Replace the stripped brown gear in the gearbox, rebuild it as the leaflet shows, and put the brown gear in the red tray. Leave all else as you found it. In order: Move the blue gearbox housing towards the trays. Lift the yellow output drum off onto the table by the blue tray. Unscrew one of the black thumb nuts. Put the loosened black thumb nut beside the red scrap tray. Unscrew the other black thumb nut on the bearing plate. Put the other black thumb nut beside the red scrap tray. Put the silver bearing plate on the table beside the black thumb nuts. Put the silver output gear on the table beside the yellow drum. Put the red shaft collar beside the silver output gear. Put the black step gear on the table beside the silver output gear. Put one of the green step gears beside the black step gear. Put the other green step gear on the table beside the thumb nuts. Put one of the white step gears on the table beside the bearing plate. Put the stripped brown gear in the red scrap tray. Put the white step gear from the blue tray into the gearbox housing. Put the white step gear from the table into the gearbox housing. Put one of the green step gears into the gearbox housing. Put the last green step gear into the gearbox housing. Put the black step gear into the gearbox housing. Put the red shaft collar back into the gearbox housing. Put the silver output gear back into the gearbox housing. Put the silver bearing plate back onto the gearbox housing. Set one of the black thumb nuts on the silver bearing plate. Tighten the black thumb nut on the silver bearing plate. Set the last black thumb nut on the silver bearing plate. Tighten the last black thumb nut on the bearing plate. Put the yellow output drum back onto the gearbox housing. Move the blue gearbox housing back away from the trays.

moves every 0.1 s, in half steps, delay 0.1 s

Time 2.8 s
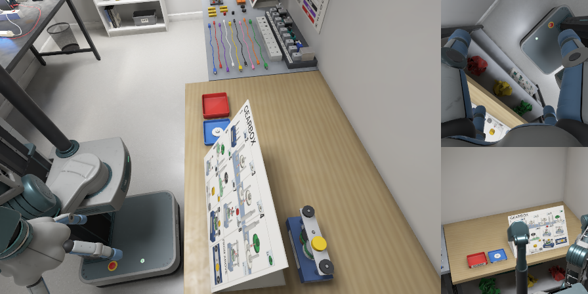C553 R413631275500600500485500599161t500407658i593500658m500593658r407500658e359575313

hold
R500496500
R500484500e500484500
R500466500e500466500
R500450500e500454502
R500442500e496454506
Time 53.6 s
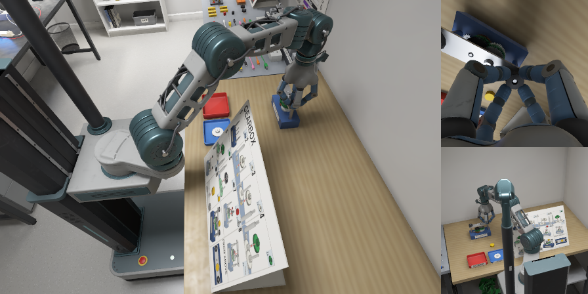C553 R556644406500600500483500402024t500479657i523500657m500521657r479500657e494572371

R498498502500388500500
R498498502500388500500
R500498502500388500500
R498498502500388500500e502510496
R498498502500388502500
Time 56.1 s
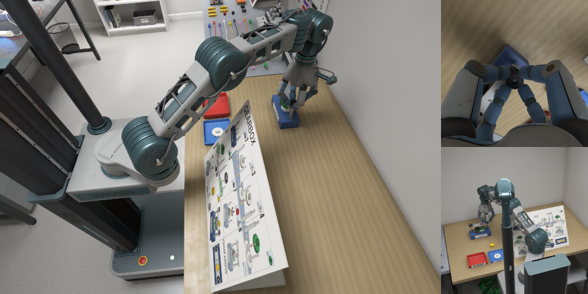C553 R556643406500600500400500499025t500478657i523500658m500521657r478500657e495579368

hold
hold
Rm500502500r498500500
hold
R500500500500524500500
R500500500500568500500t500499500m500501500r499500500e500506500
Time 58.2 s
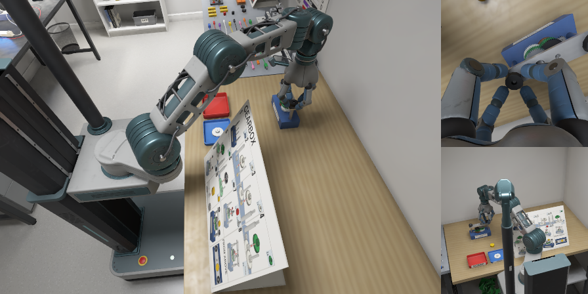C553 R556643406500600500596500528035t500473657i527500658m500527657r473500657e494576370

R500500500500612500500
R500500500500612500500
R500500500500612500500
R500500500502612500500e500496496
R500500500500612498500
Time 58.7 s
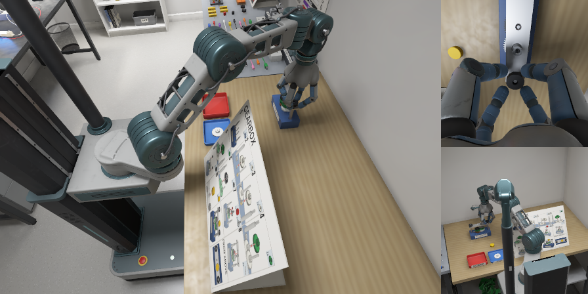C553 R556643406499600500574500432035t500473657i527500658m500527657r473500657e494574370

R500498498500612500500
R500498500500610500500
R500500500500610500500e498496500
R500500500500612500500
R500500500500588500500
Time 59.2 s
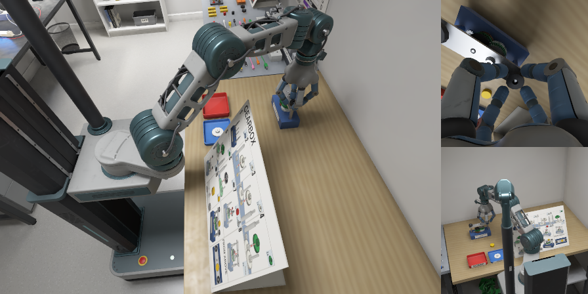C553 R556643406500600500481500402035t500473657i527500658m500527657r473500657e494572371

R500500500500544500500
hold
hold
hold
Rt500505500i494500500m500496500r505500500
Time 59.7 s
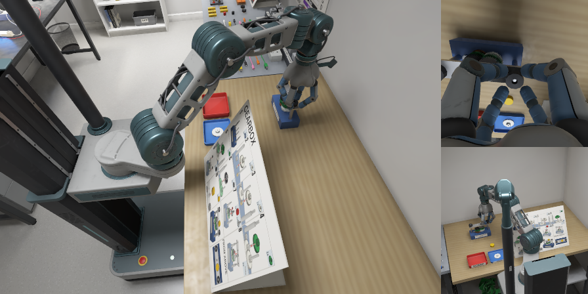C553 R556643406500600500444500417035t500473657i527500658m500527657r473500657e494572371

hold
Rt500505500i494500500m500496500r505500500
Rt500501500i499500499m500495500r505500500
Ri500500499m500495500r505500500
Rt500505498i491500496m500494497r506500497
Rt500509496i485500494m500490494r510500494
Rt500510495i483500493m500488493r512500493
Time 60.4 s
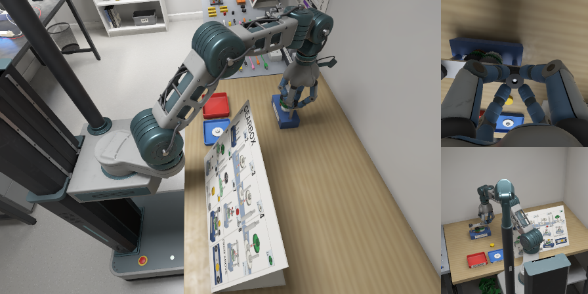C553 R556643406500600500444500417026t500477658i524500658m500522658r479500658e494572371

R500500500500476500500t500509496i485500493
R500498500500432500500i486500494m500489495
R498498500500400500500i485500493m500488494r512500494
R498498500500390500500t500510496i483500492m500486493r514500493e501510494
R500498500500388500500t500511495i481500491m500484492r516500492
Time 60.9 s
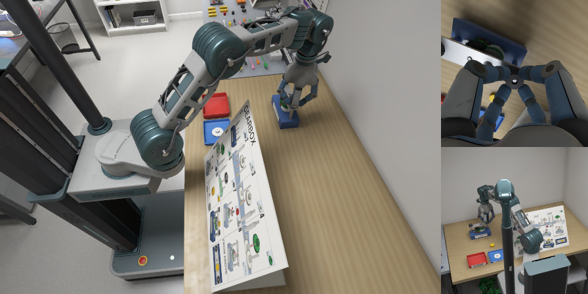C553 R556643406500600500473500404025t500478657i522500657m500522657r479500657e494572371

R500498500500388500500i480500491m500483492r517500492
R498498502500388500500
R498498502500388500500t500511495
R498498502500388500500e502512498
R498498502500388502500
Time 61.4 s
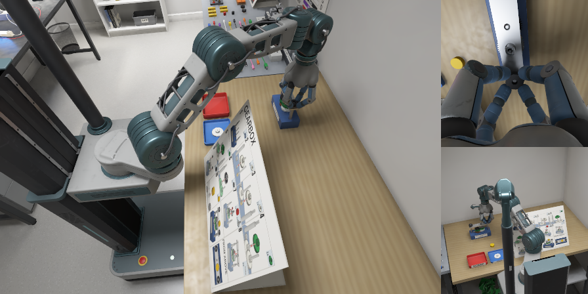C553 R556643406500600500568500426024t500479657i522500658m500521657r479500657e494574370

R498498500500388502500
R498498502500388500500
R498498500500388500500
R498498500500388500500
R498498500500388500500e504510498
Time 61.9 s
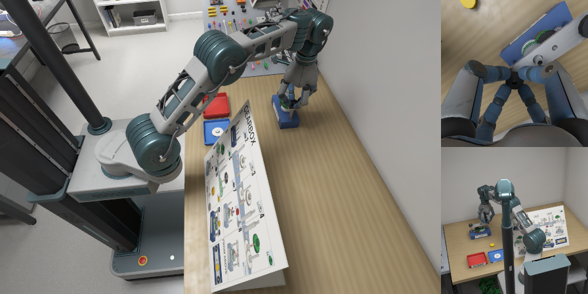C553 R556643406500600500596500530024t500479657i521500658m500521657r479500657e494575369

R498498500500388500500
R498498500500388500500
R498498500498388500500
R498498500498388500500
R496498500500388500500
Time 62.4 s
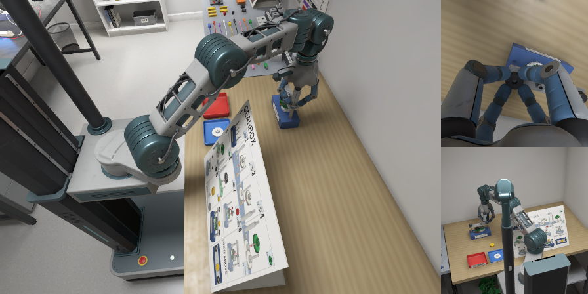C553 R556643406500600500524500597024t500479657i521500658m500521657r479500657e495577369

R496498500500388500500
R498498500500388500500e500510498
R498500500500388500500
R498500500500388500500
R498500500500388500500
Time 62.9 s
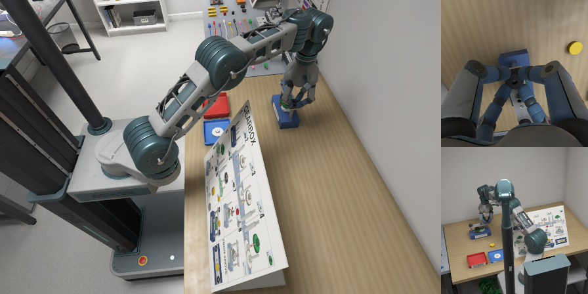C553 R556643406500600500430500571024t500478657i521500658m500521657r479500657e495579368

R498500500500388500500
R498498500500414500500
R500496500500456500500
R500494500
Rt500509496i483499491m501486493r515499492
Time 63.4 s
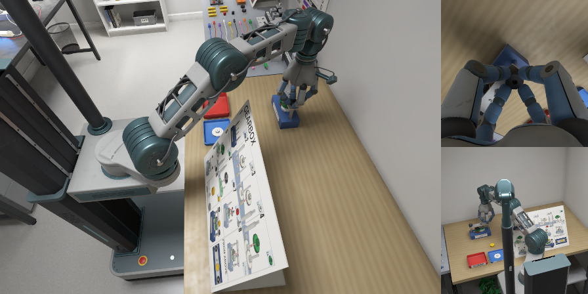C553 R556643406500600500400500500024t500478657i522500658m500521657r479500657e495579368

Rt500507497i486499493m501489495r512499494
Ri486499493r512499494
Ri486499493m501489495r512499494
R500494500i486499493m501489495r512499494
R500484500
R500482500
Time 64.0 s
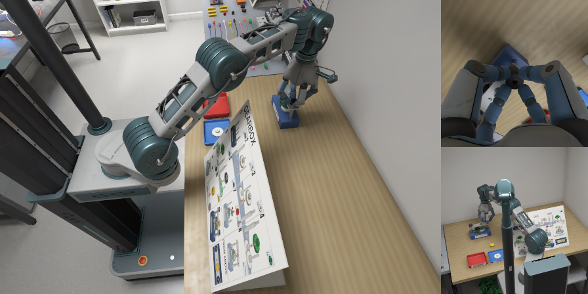C553 R556642406500600500400500498025t500478657i522500658m500521657r479500657e495579368

hold
hold
R500500500
hold
R488498503500524500500
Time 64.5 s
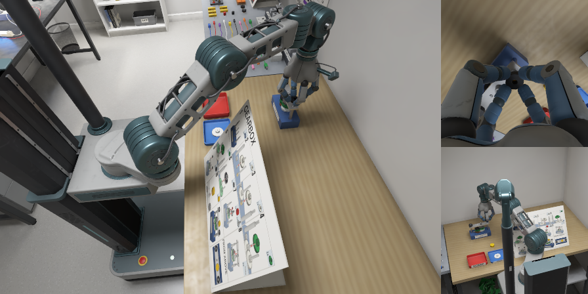C553 R556640406500600500400500498025t500478657i522500658m500521657r479500657e495579368

R469498508500564500500
R442498517500592500500t500508497i485499493m501488494r513499494e463478490
R420500523500602500500t500509496i483499492m501486493r515499493e448472486
R410516527500604500500t500511495i481499491m501484492r516499492e442474487
R412538526500604500500i480499490m501484492r517499491
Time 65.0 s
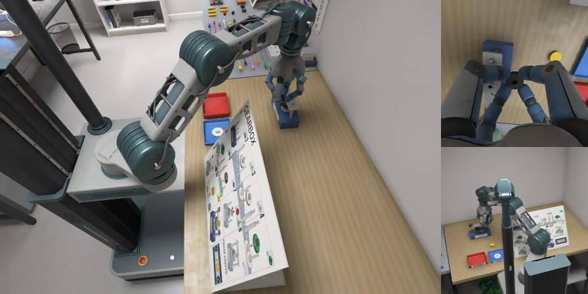C553 R543640410500600500421500561024t500478657i522500658m500521657r479500657e487574367

R420560523500604502500i480499490m501484492r517499491
R428570522500604502500i480499490m501484492r517499491
R434574520500604502500i481499491m501484492r517499492
R436574520500604502500i481499491m501484492r517499492
R446572516502604500500i480499491m501484492r517499492
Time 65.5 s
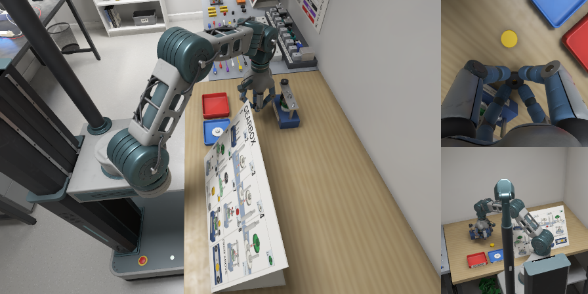C553 R523657417500600499504501600024t500478657i522500658m500521657r479500657e476571366

R465568510502604500500i480499490m501484491r517499491e489522507
R482554504500582502500i480499490m501484491r517499491
R494534501500542502500i480499490m501484492r517499491
R498516500t500506498i490499496m501492497r509499497
R500506500t500501500i499500500m500500501r500500501
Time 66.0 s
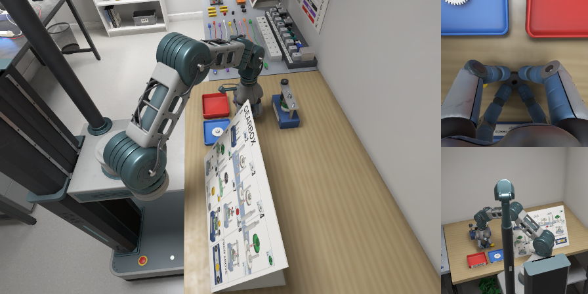C553 R516671419500600499565501576024t500478657i522500658m500521656r479500657e474575369

Rt500498500i502500500m500502500r498500500
Rt500496500i504500500m500504500r496500500
Rt500494499i507500499m500506499r494500499
Rt500494500i507500499m500506500r494500500
Rt500497500i504500499m500503500
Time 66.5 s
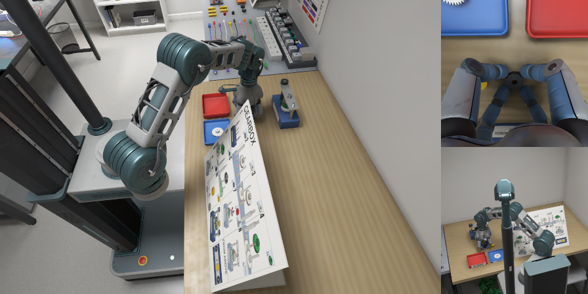C553 R516671419500600500565501576035t500473657i527500658m500526657r474500657e474575369

Ri501500500m500501501
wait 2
R500492500
R500482500500506500500
R502474500500542500500
R506468503500580500500
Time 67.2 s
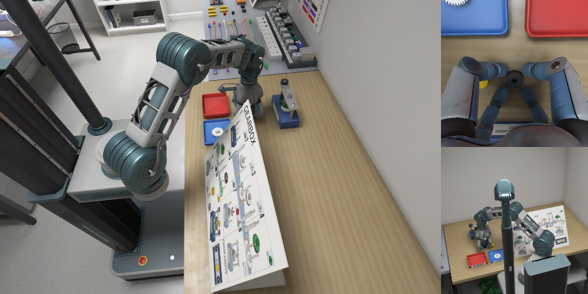C553 R516670419500600500565500576039t500471657i530500658m500529658r471500657e474575369

R519460510500600500500
R532452516500604500500e515500506
R541444521500604500500e522508514
R543440523500602500500
R545440525500602500500
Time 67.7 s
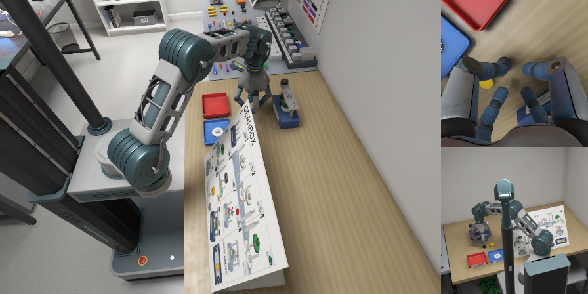C553 R521659421500600500600500510039t500471657i530500658m500529658r471500657e476573369

R547440527500604500500
R549442526500604500500
R551448526500602500500e536512534
R558462531498602500500e539524544
R564478535498604498500e541524558
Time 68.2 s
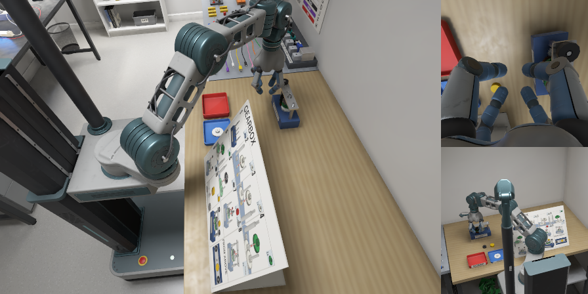C553 R535642428499600500559501419039t500471657i529500658m500529658r471500657e485574377

R567492537500604498500e539514562
R562500535500604498500e534508565
R550504528500604500500e523500558
R535502522500596498500e508492547
R517500510500560498500e497494529
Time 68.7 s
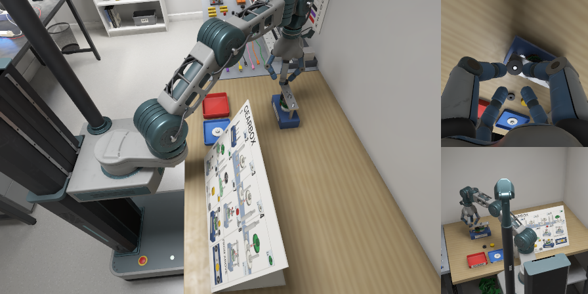C553 R551639437499600500468499405039t500471657i529500658m500529658r471500657e495578392

R506500501500522498500e495496511
hold
hold
R498512502500486500500
R500524502500474500500
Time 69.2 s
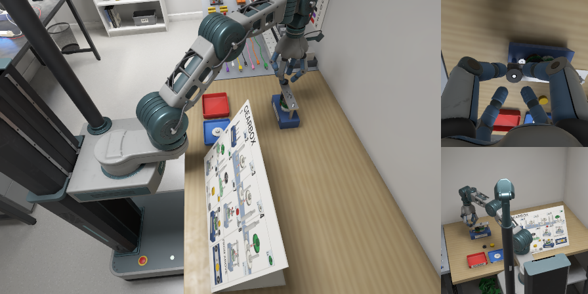C553 R553640438500600500444500417039t500471657i529500658m500529658r471500657e495577395

R502526500500480500500
R500518498
hold
R500502500
R500500500
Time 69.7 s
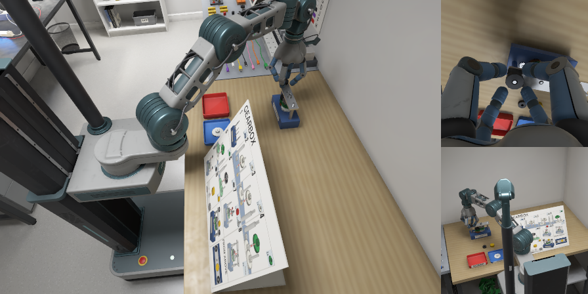C553 R553644438500600500455500411039t500471657i529500658m500529658r471500657e496578395

hold
Rt500504500i495500500m500495500r505500500
hold
Rt500504500i495500500m500494500
Rt500504500i495500500m500494500r505500500
Rt500504500i495500500m500494500r505500500
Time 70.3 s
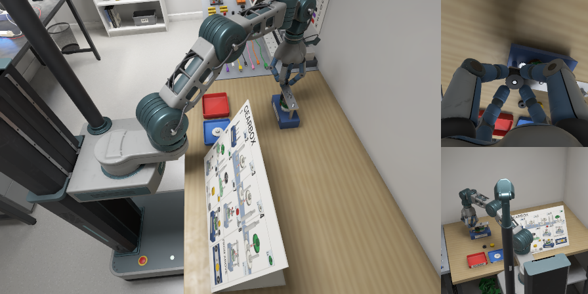C553 R553644438500600500455500411031t500475657i525500658m500524658r475500657e496578395

Rt500504500i495500500m500500499r505500500
Rt500502499i495500498m500494497r504500498
Rt500509496i485500493m500483492r514500493
Rt500515492i476500486m500473486r523500487
Rt500517491i473500484m500471484r526500485
R500500500502492500500i474500485
R500498500502454500500t500515492
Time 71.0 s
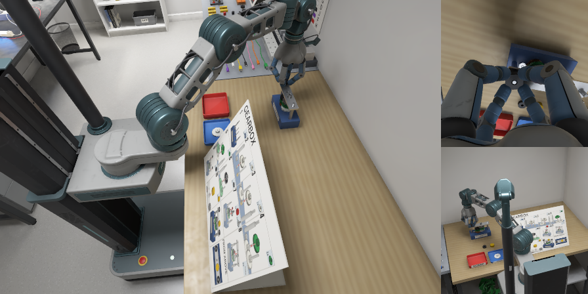C553 R553645438500600500455500411024t500479656i521500657m500521657r479500657e496578395

R500498500500414500500
R500498500500392500500
R500498500500388500500
R500498500500388500500
R500498500500388500500
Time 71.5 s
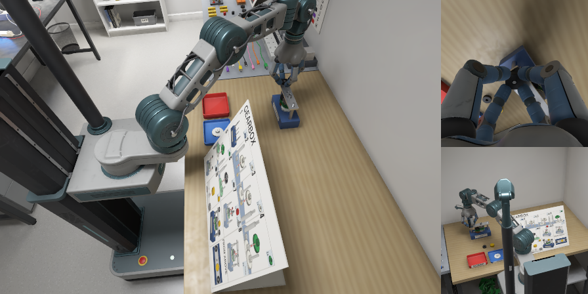C553 R553644438500600500535500406024t500478656i521500657m500521657r479500657e496579394

R500498500500388500500e504512498
R500498500500388500500
R500498500500388500500e504512498
R500498500500388502500
R500498500500388502500
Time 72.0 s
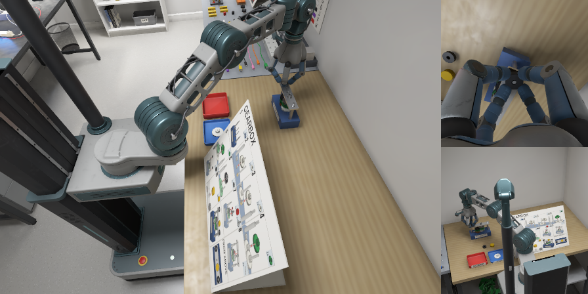C553 R553644438500600500598500482024t500479656i521500657m500521657r479500657e496581394

R500498500500388500500e500502502
R500498500500388500500
R500498500500390500500
R500498500500390500500
R500498500500388500500
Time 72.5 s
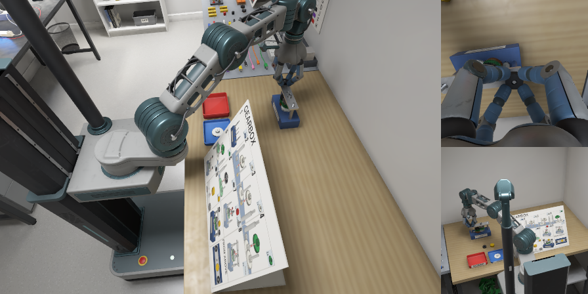C553 R553644438500600500567500574024t500478656i521500657m500521657r479500657e497582393

R500498500500388500500
R500498500500388500500e498494500
R500498500500388500500
R500498500498388500500e497496506
R500498500500388500500
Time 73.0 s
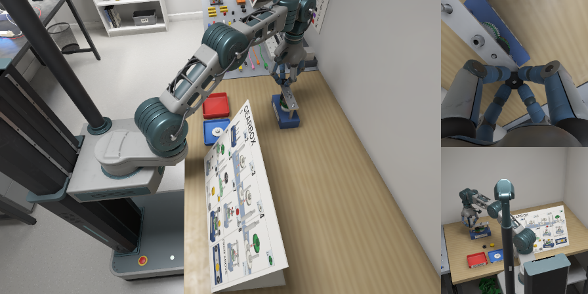C553 R553644438500600500471500596024t500478656i521500657m500521657r479500657e497582393

R500498500500388500500
R500498500500390500500e498506502
R500498500500390498500e493492507
R500498500500388498500
R500498500500394500500t500511494i480500489m500479489r520500489
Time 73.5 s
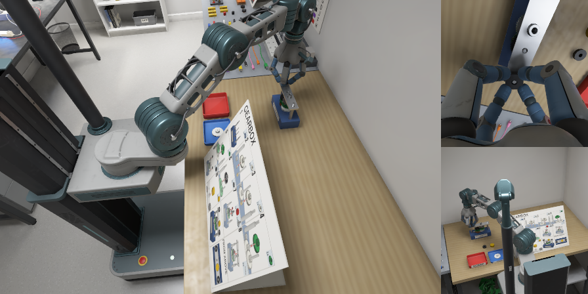C553 R553644438500600500403500526024t500478656i521500657m500521657r479500657e497582393

R500498500500434500500t500504498i493500497m500493497r507500497
R500498500500476500500t500499500i501500500m500501500r499500500
Rt500497500i503500500m500503500r497500500
Rt500497500i503500500r497500500
R500500500
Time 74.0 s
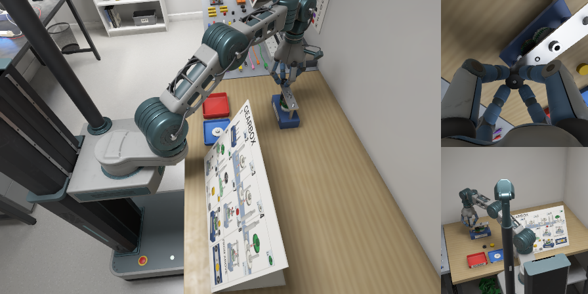C553 R553644438500600500401500486029t500476656i524500658m500524658r477500657e497582393

R500500500500506500500t500501500
R500500500500544500500
R500500500500586500500t500501500
R500500500500608500500
R500500500500612500500i502500500m500503500r499500500
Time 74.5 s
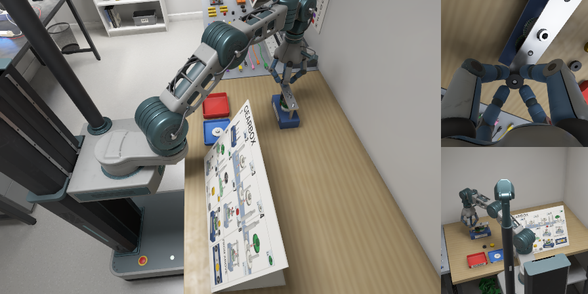C553 R553644438500600500404500527030t500476656i525500657m500524658r475500657e497582393

R500500500500612500500t500498501r498500500e498496500
R500500500500612500500m500502500
R500500498500612500500
R500500500500612500500
R500500500500612500500t500499500e498496502
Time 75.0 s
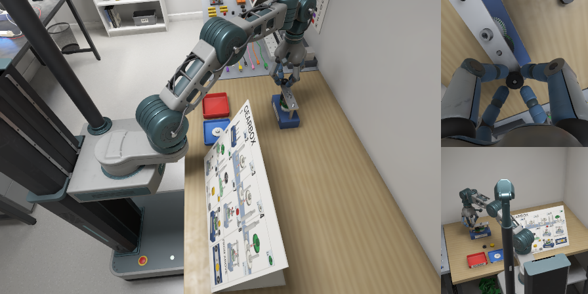C553 R553644438500600500474500596034t500474657i527500658m500527658r473500657e496579394

R500500500500612500500
R500500498500610500500
R500498500500610500500
R500500500500612500500
R500500500500612500500
